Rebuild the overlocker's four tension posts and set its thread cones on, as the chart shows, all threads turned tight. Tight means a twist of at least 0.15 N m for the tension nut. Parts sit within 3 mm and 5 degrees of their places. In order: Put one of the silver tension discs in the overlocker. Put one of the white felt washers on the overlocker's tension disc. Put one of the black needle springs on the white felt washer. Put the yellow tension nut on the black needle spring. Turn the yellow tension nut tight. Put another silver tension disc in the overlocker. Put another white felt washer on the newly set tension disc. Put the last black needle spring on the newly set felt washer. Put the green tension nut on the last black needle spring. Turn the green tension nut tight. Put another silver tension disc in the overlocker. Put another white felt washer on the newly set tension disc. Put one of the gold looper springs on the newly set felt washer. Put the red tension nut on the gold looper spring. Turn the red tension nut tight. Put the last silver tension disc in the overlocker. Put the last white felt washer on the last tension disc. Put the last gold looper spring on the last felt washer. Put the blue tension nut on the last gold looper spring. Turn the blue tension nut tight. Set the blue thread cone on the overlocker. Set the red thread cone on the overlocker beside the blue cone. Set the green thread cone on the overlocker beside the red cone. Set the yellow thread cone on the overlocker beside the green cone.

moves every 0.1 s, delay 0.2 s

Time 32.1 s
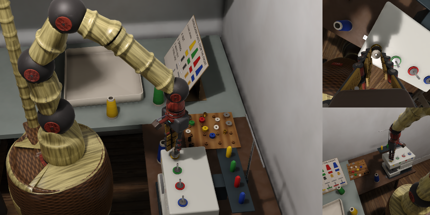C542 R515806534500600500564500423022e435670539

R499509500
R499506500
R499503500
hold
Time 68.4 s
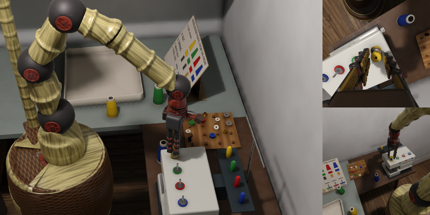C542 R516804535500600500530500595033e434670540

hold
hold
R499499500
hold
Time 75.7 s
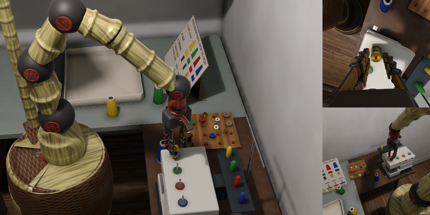C542 R516804535500600500579500561033e435670539

R499499499500464500500
R499498499500485500500
hold
R499498500500500500489
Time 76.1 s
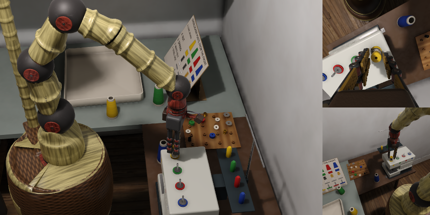C542 R516804535500600500528500596033e435670539

hold
R499499500
hold
hold
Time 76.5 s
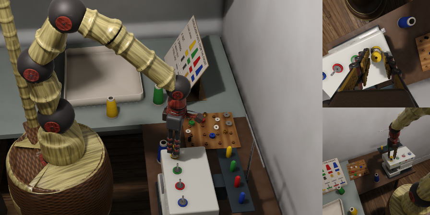C542 R516804535500600500527500596033e435670539

hold
hold
hold
R499498500500504500500
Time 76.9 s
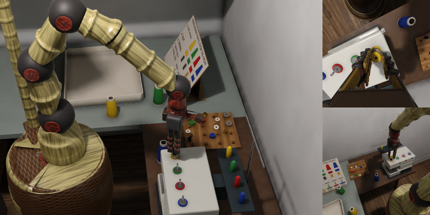C542 R516804535500600500527500596025e435670539

R499498500500523500500
R499498500500545500500
R499498500499557500500
R499498500499559500500
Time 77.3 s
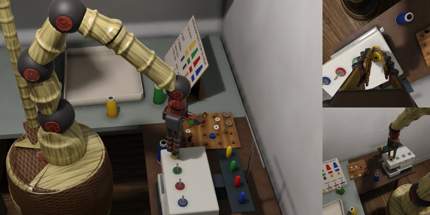C542 R516804535500600500546500589024e435670539

R499498500499559500500
R499498499500560500500
R499498499500560501500
R499498499500560501500
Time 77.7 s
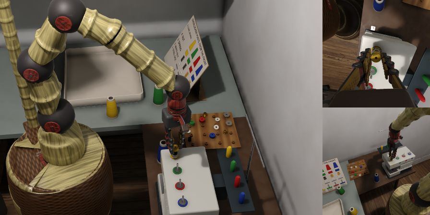C542 R516804535500600500597500526024e434670539

R499498499499559501500
R499498499499559500500
R499498499499559500500
R499498499500560500500
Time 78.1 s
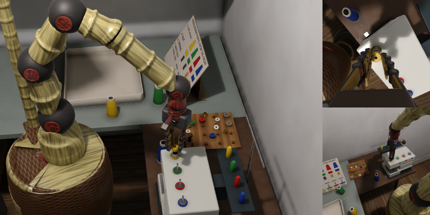C542 R516804535500600500584500446024e435670539

R499498499500560500500
R499498499500560501500
R499498499500559501500
R499498499499559500500
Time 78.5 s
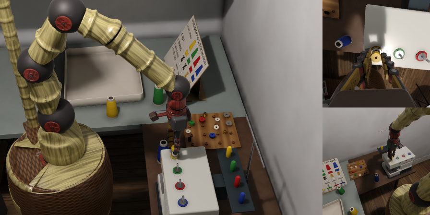C542 R516804535500600500516500401024e435670539

R499498499499560500500
R499498499499560500500
R499499499500560500500
R499499499499559500500
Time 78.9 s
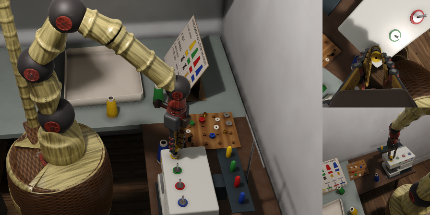C542 R516804535500600500438500422024e435670539

R499498499499559500500
R499498499499559500500
R499499499500560500500
R499499499500560500500
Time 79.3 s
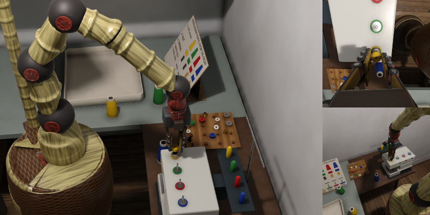C542 R516804535500600500400500493024e435670539

R499499499499560501500
R499499499499559501500
R499499499499559501500
R498499499500556500500
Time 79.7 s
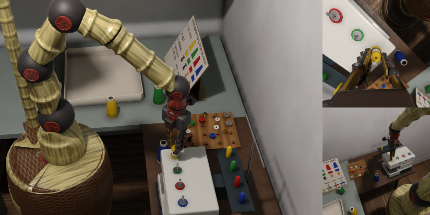C542 R516804535500600500428500570024e435670539

R498498499500537500500
hold
hold
hold
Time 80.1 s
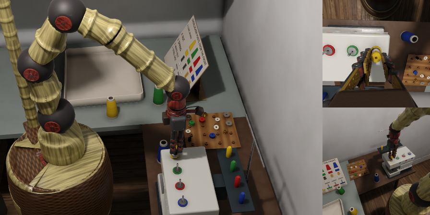C542 R516804535500600501483499599024e434670539

R498498499499500500510
R498498499500500500508
hold
hold
hold
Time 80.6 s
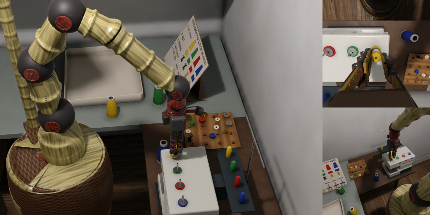C542 R516804535501600500484500599024e434670539

R499499500
hold
hold
R499499500500488500500
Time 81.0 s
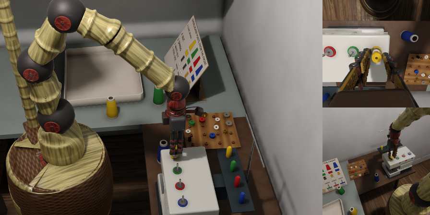C542 R516804535500600501484499599033e434670539

R498498499500467500500
R498498499500450500500
R499498499500444499500
R499499500500443499500
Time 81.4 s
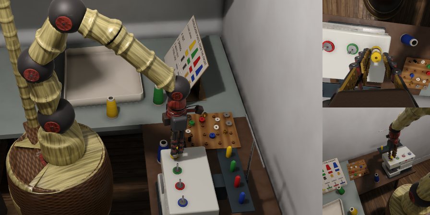C542 R516804535500600500465500594033e435670539

R499499500501443500500
R499499500501443500500
R499498499501443500500
R499498499500443499500
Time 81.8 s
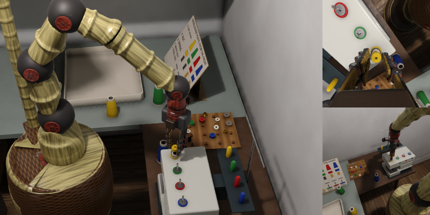C542 R516804535500600500409500541033e435670539

R499498499500443499500
R499499500500443500500
R499499500500444500500
R500499500501444500500
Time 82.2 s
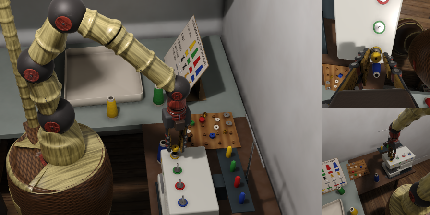C542 R516804535500600500407500463033e434670539

R500498500501443500500
R499498500501443500500
R499498500500443499500
R499499500500443499500
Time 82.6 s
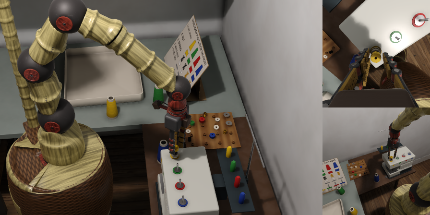C542 R517804535500600500461500408033e435670539

R499499500501443499500
R499499501501443500500
R499498500500443500500
R499498500500455500500
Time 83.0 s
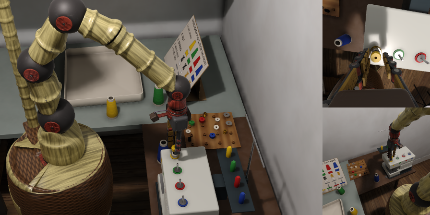C542 R517804535500600500539500408033e435670539

R499498500500477499500
hold
R499499500500499500500
R499499500500500500486
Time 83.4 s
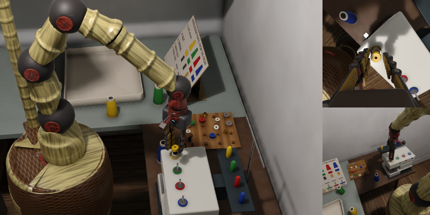C542 R517804535500600500584500446033e435670539

hold
hold
hold
hold
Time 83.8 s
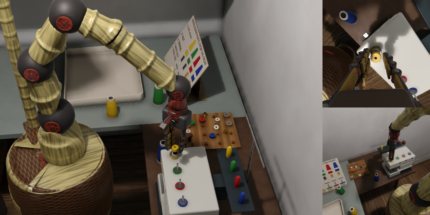C542 R517804535500600500585500447033e435670539

hold
hold
hold
R499498499500511500493
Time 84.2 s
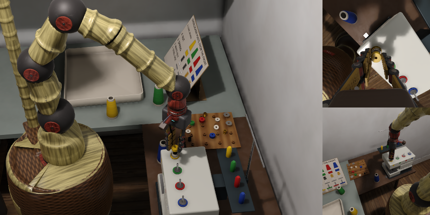C542 R517804535500600500584500446024e435670539

R499498499500532500504
R499498499500548500500
R499498499500554501500
R499498499500555501500
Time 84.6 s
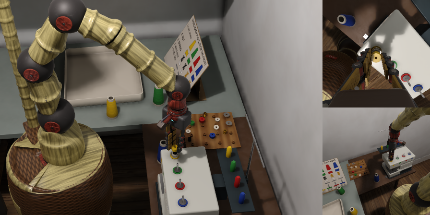C542 R517804535500600500573500432024e435670539

R499498499499555501500
R499498499499555500500
R499498499499555500500
R499498499499555500500
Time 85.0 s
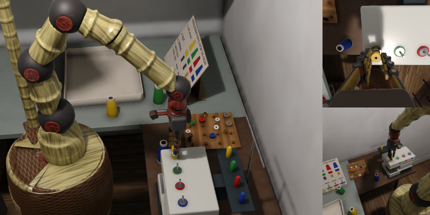C542 R517804535500600500505500400024e435670539

R499498499499554500500
R499498499499555500500
R499498499500555500500
R499499499500556500500
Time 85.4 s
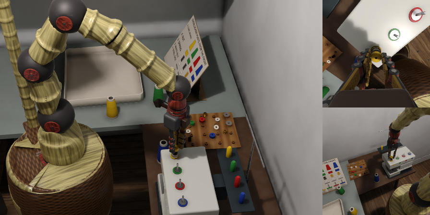C542 R516804535500600500435500424025e435670539

R499499498499556500500
R499498498499556500500
R498498499499555500500
R499498499500544500500
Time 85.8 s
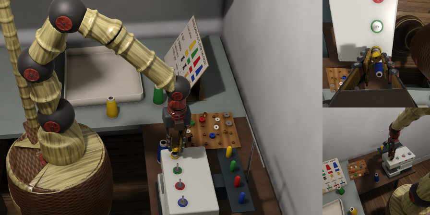C542 R516804535500600501400500490025e435670539

R499499499500524500500
hold
hold
hold
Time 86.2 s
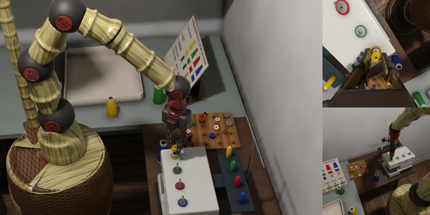C542 R516804535500600501411500546024e435670539

R498499499499500500511
hold
hold
R498499498500500500500
hold
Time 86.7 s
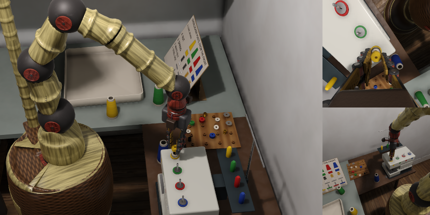C542 R516804535500600500412500547024e435670539

hold
hold
hold
hold
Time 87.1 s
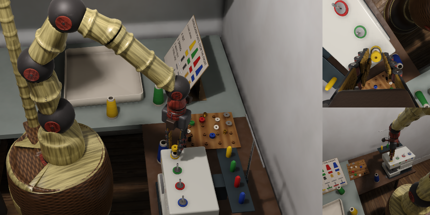C542 R516804535500600500412500548035e434670539

hold
hold
R499485500
R500472503500499500500
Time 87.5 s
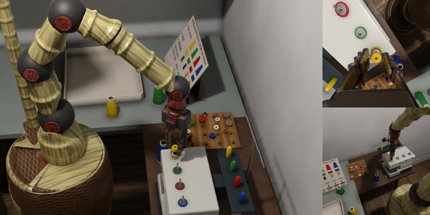C542 R516804535500600500412500548035e435670539

R502470516500494500500
R504480530500487500500
R507494542500482500500
R509505546501481500500
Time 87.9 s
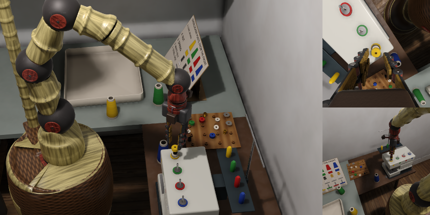C542 R517797537500600500411500545035e430668540

R508512547501480500500
R508515545501480500500
R507515545501480500500
R507516545501480500500
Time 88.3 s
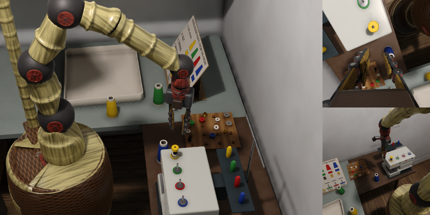C542 R520797555500600499402500521035e435669544

R508516546501479500500
R508517545501479500500
R508516545502480499500
R508516545502480499500
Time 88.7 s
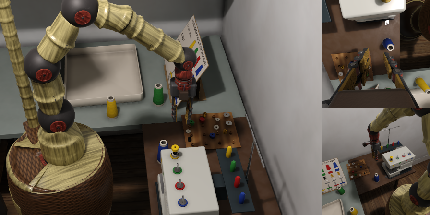C542 R523804574500600499400499492035e443672550

R507516545501480500500
R508516545501480500500
R509516545501480500500
R509516545502480499500
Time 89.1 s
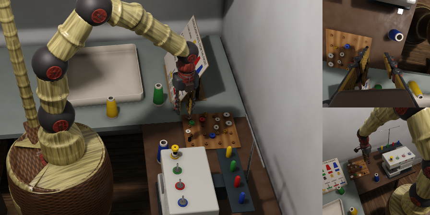C542 R527811593500600499407499464035e452677559

R508516545502480499500
R508516545502480500500
R509516545501479500500
R509516544501480500500
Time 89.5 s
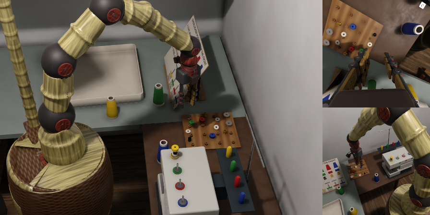C542 R530818612500600499420500440035e460683570

R509519543501480499500
R507524540501481499500
R505537527501487500500
R502549512501494500500
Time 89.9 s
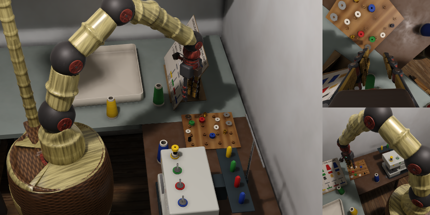C542 R534825630500600499440499420035e466692581

R500557501
R500556498
R499548497
R499536497
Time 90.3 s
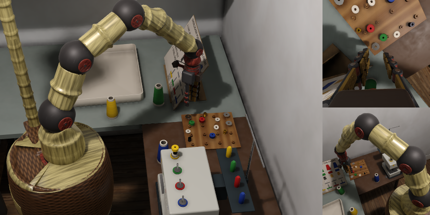C542 R535844638500600499451499413035e474704590

R499519497
hold
hold
hold
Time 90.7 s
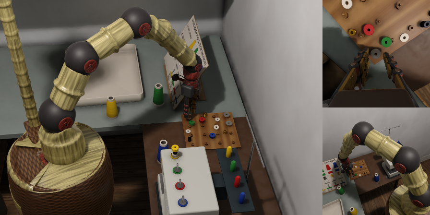C542 R535859638500600499450499413035e479713594

hold
hold
hold
hold
R500498498
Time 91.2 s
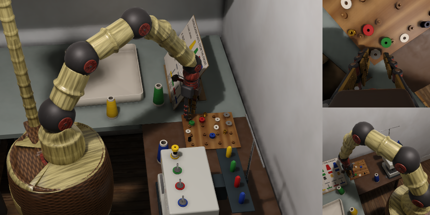C542 R535860638500600500450500413035e479713594

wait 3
R500499500
R500501501
R500506500
R500509499
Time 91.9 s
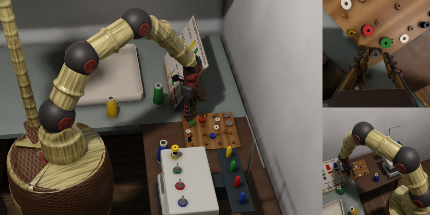C542 R536860638500600500450500413035e479713594

R500508499
R499504499
hold
R499499498
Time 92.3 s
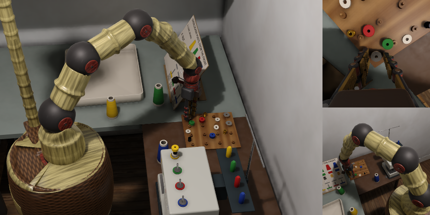C542 R536863638500600500450500413035e480716595

hold
R500498499501500500490
hold
R499498499500500500500
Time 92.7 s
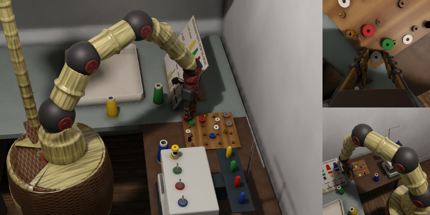C542 R536864638500600500450500413035e480716595

hold
hold
hold
hold
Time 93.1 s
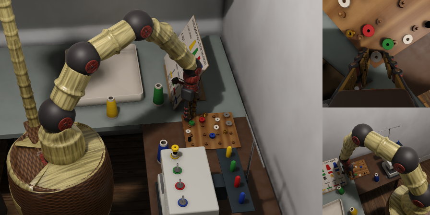C542 R536864638500600500450500413034e480716595

hold
R500498498500500500497
hold
hold
hold
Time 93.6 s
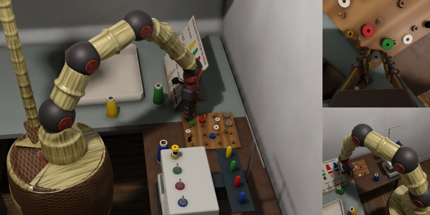C542 R536864638500600500450500413027e480716595

R499484499
R499468499
R500451500
R499444499
R500439500
